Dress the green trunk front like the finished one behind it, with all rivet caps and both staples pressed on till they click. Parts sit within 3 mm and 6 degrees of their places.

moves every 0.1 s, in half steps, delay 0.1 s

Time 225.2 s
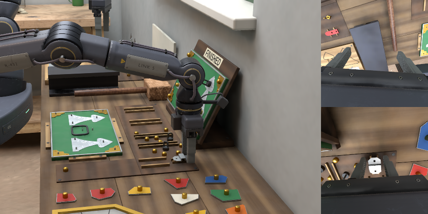C519 R517641568501600500521500402040e440564561 L445589724500600500487500401110e377501700

hold
R498498499
hold
hold
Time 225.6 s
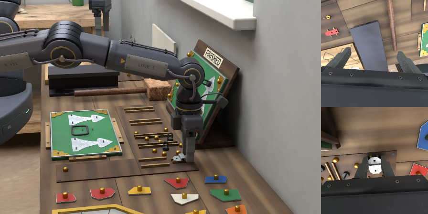C519 R517641568501600500521500402030e440564561 L445589724500600500487500401110e377501700

R498486499500500500492
R496462500
R481448512
R454452530
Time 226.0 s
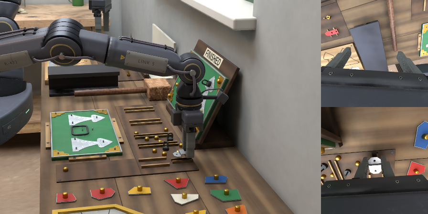C519 R516635569501600500521500402029e439559561 L445589724500600500487500401110e377501700

R431464549e465406484
R413480559
R405494564
R400498568
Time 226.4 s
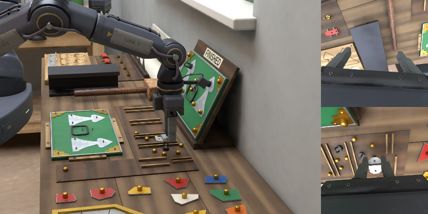C519 R500631581501600500520500402029e431539559 L445589724500600500487500401110e377501700

R401498567
R401500567
R401500567
R400500568
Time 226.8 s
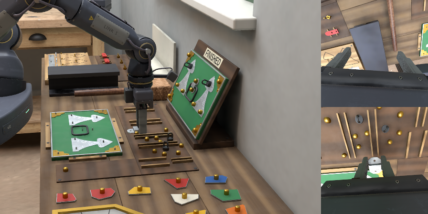C519 R477631596501600500520500402029e423527563 L445589724500600500487500401110e377501700

R400498568
R403498568
R404500566
R403506568e478478536
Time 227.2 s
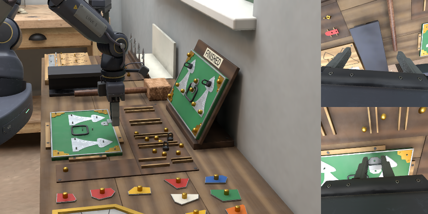C519 R460631609501600500520500402029e417519570 L445589724500600500487500401110e377501700

R415514559
R441526539
R467532520
R487522506
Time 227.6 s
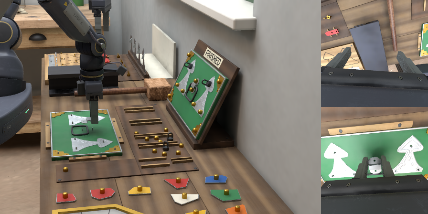C519 R448636618500600500520500402029e416518577 L445589724500600500487500401110e377501700

hold
hold
R498498499
R498500499
R498506499
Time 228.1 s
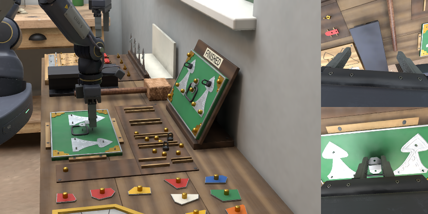C519 R447637619500600500520500402029e416519578 L445589724500600500487500401110e377501700

R498510499
R498512499
R498512499
R498512499
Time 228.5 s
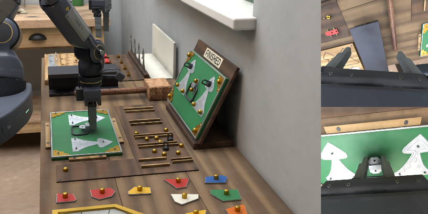C519 R447640619500600500521500402029e417520579 L445589724500600500487500401110e377501700

R498510499
R498508499
hold
hold
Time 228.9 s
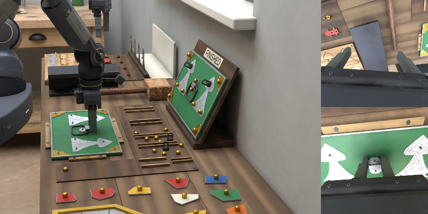C519 R447641619500600500521500402029e418521580 L445589724500600500487500401110e377501700

hold
R498500499500500500510
R498500499500500500506
hold
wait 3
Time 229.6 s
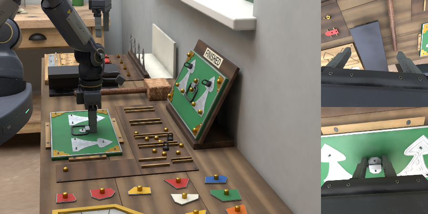C519 R447642619500600500521500402035e418521580 L445589724500600500487500401110e377501700

R498494499
R498482499
R499474497
R498482496
R497494498
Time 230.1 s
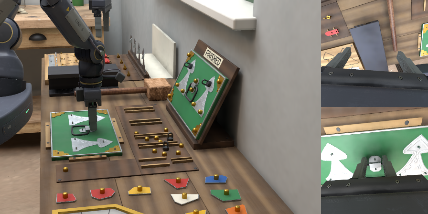C519 R448638619500600500520500402035e417519578 L445589724500600500487500401110e377501700

R498498499
hold
R501492498500500500480
R505474496
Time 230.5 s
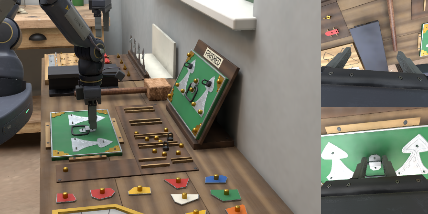C519 R448638619500600500521500402035e416519578 L445589724500600500487500401110e377501700

R520460494
R552460484
R580472476
R598486470
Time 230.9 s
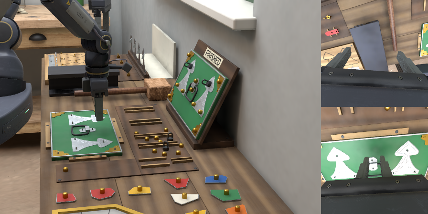C519 R457630616500600500521500402015e417519574 L445589724500600500487500401110e377501700

R603496469
R606498468500498500500
R605498470
R606498471
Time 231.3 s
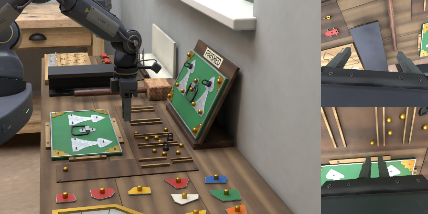C519 R479630610499600500521500402015e425529572 L445589724500600500487500401110e377501700

R604500472
R602502470
R591506473
R564516480
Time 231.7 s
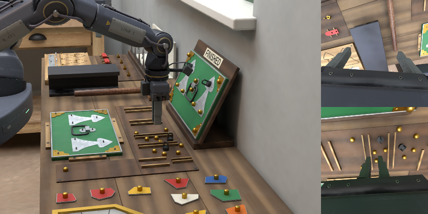C519 R500631604499600500521500402015e434543573 L445589724500600500487500401110e377501700

R537520489
R516514493
hold
hold
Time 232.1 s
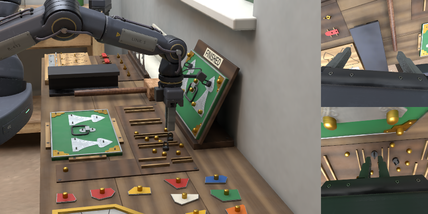C519 R505634602500600500521500402015e436549574 L445589724500600500487500401110e377501700

hold
R500514500501500498500
R500528500501502498500
R498536499
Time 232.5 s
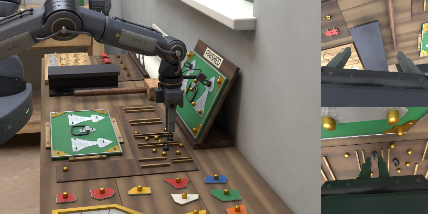C519 R505637602500600500521500402015e437550574 L445589724500600500487500401110e377501700

R498528499
R498516499
hold
R498498499
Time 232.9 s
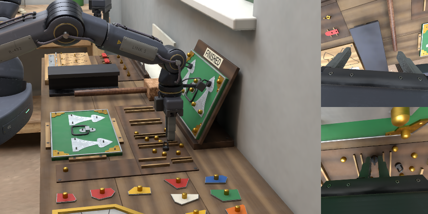C519 R506641602500600500521500402015e438553575 L445589724500600500487500401110e377501700

hold
R498498499500500500484
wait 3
R497498498
hold
R498494499
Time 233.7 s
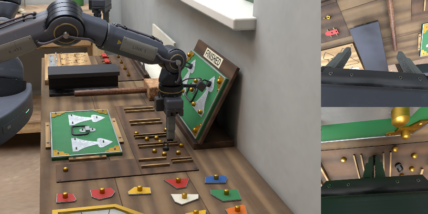C519 R505641602500600500521500402003e438552575 L445589724500600500487500401110e377501700

R498474499
R492452498
R462440493
R428446487e461416460
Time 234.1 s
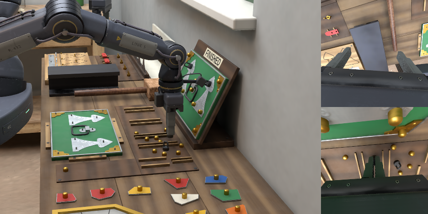C519 R503633602500600500520500402003e435546573 L445589724500600500487500401110e377501700

R404464481
R391484479
R384496479
R384500479
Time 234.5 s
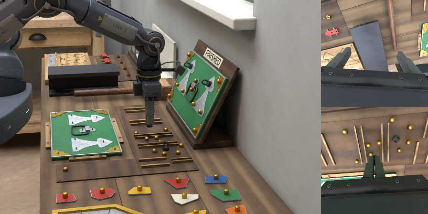C519 R485628599501600500521500402003e424528565 L445589724500600500487500401110e377501700

R382500478
R390502480
R416508484
R445514490
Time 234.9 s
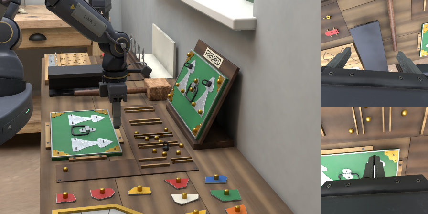C519 R462629596501600500521500402003e414518561 L445589724500600500487500401110e377501700

R473510495
hold
hold
hold
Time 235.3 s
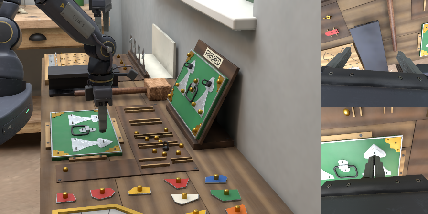C519 R458631595500600500521500402003e413517561 L445589724500600500487500401110e377501700

R498508499
R501518498
R501524498
R501524498
R498524499500500500500
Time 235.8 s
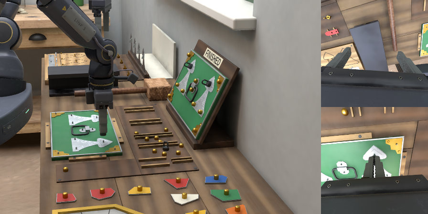C519 R458635595500600500521500402003e416519562 L445589724500600500487500401110e377501700

R497520498
R498518499
R498516499
R498518499
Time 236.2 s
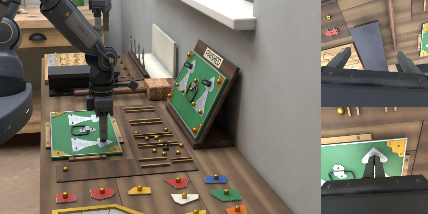C519 R458639595500600500521500402003e418521563 L445589724500600500487500401110e377501700

R498522499
hold
hold
R498512499
R498504499
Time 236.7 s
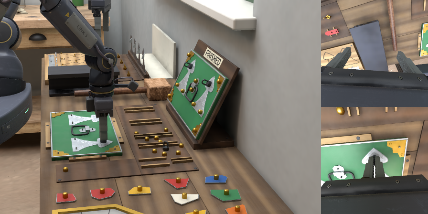C519 R458639595500600500520500402003e418521563 L445589724500600500487500401110e377501700

R498502499
hold
hold
R498502499
R498498499
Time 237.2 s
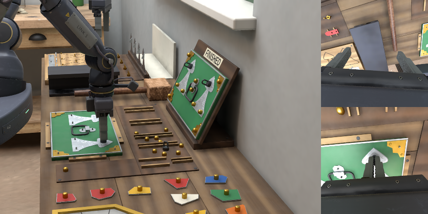C519 R458639595500600500520500402003e418521563 L445589724500600500487500401110e377501700

hold
hold
hold
R498498499500500500513
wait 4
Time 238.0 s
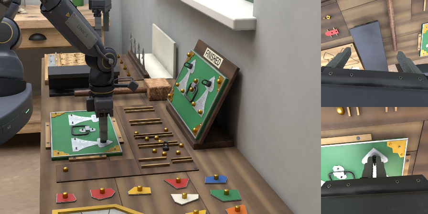C519 R458639595500600500520500402016e418521563 L445589724500600500487500401110e377501700

hold
hold
R498484499
R501464498500502500500
R530456493500510500500
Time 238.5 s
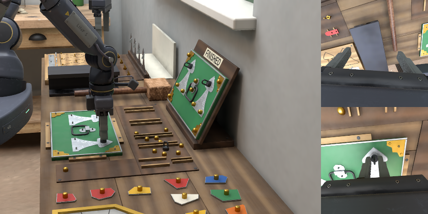C519 R458635595500600500520500402016e416519562 L445589724500600500487500401110e377501700

R565462485500520500500
R589476481500536500500
R599490480500548500500
R599498480500556500500
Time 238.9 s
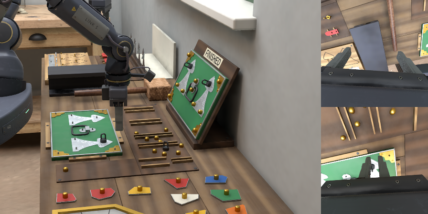C519 R475630592500600500497500400016e420523562 L445589724500600500487500401110e377501700

R597500479500558500500
R597500479501552498500
R596504481499540497500
R578512484499526497500
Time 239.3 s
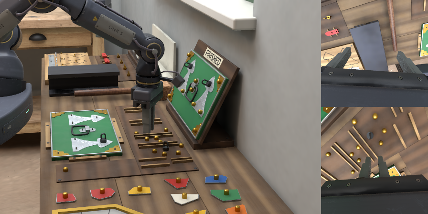C519 R495630587500600500462500408016e429535567 L445589724500600500487500401110e377501700

R548522490501514498500
R523518493
hold
hold
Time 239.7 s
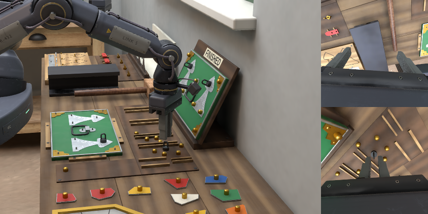C519 R502634586500600500456500410016e433541568 L445589724500600500487500401110e376501700

hold
hold
R498514499498500499500
R500528500497502501500
R500536500
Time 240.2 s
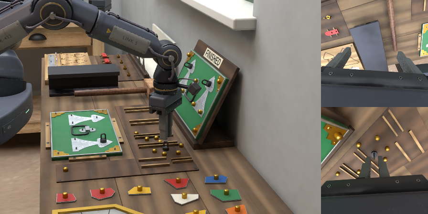C519 R502636586500600500456500410016e434543569 L445589724500600500487500401110e377501700

R499528497
R497516498
R497506498
R498500499
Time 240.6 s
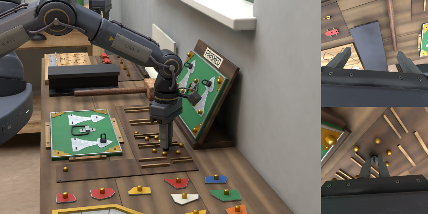C519 R502641586500600499455499411016e435545569 L445589724500600500487500401110e377501700

hold
R498498499500500500484
hold
hold
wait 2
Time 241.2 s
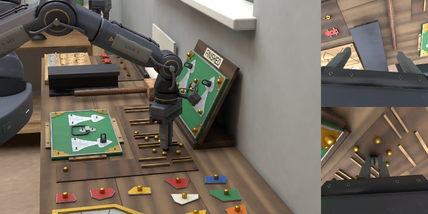C519 R502641586500600499455499411012e435545569 L445589724500600500487500401110e377501700

hold
R498494499
R498476499
R493454503
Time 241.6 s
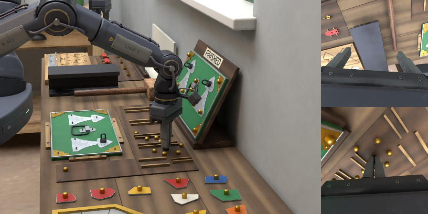C519 R502640586500600499455499411003e435545569 L445589724500600500487500401110e377501700

R475442522501496498500
R454444545500490500500
R436460564500484500500
R428482573500480500500
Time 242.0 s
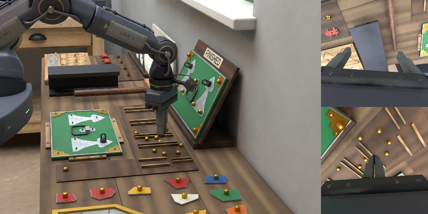C519 R496629592500600499459499409003e429534571 L445589724500600500487500401110e376501700

R419496580502474501500e474464519
R419498580502468501500e477472519
R423498577500464500500
R422498579500460500500
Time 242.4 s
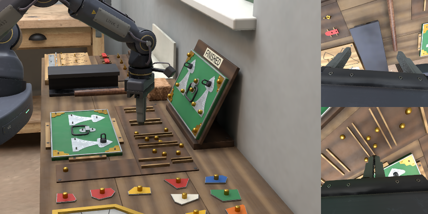C519 R481629609500600500478500402003e423527576 L445589724500600500487500401110e377501700

R422498579502460501500
R420500578502462501500
R422500579500468500500
R422498579500474500500
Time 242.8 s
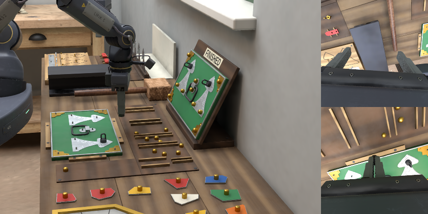C519 R465629626500600500506500400003e419523583 L445589724500600500487500401110e377501700

R423498577502480501500
R426502572502484501500
R444508555500490500500
R463514534
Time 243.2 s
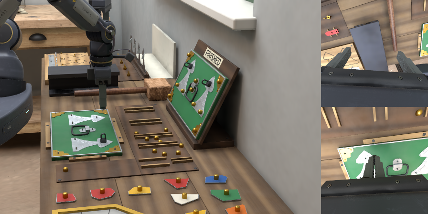C519 R450629641500600500519500402003e415521592 L445589724500600500487500401110e377501700

R482510515
hold
hold
R500508500
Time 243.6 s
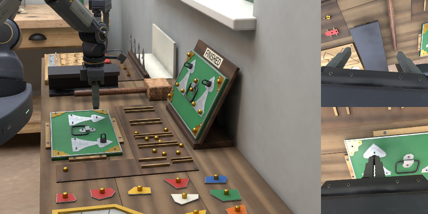C519 R447631644500600500520500402003e415522594 L445589724500600500487500401110e377501700

R500516500
R500524500
R499524497
R499522497
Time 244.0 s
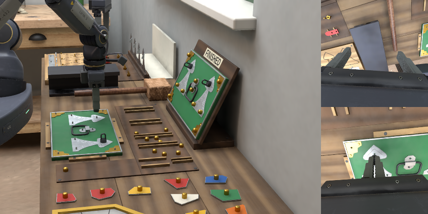C519 R447635645500600500520500402003e416524595 L445589724500600500487500401110e377501700

R499520497500498500500
R498518499
R498516499
R498518499
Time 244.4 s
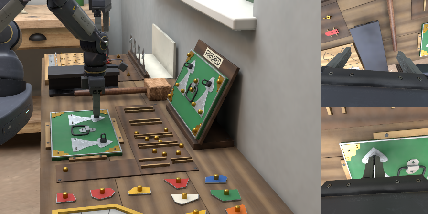C519 R447638645500600500521500402003e417526596 L445589724500600500487500401110e377501700

R498524499
hold
hold
R498512499
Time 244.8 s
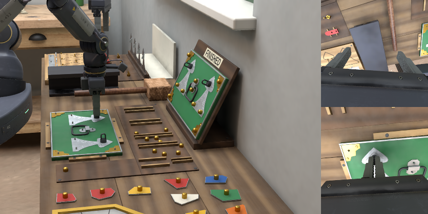C519 R447639645500600500521500402003e418526597 L445589724500600500487500401110e377501700

R498504499
R498502499
hold
hold
hold
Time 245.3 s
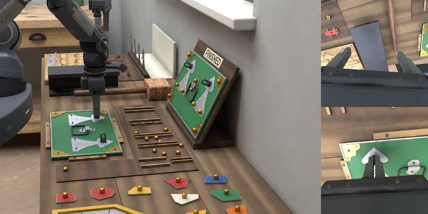C519 R447639645500600500521500402003e417526597 L445589724500600500487500401110e377501700

R498498499
hold
hold
hold
R498498499500500500520
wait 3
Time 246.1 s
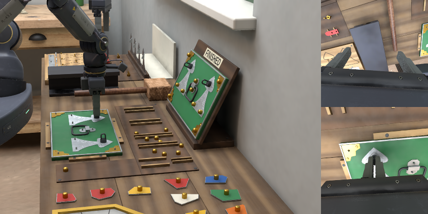C519 R447639645500600500521500402018e417526597 L445589724500600500487500401110e376501700

hold
R499482497
R502462497
R532454486
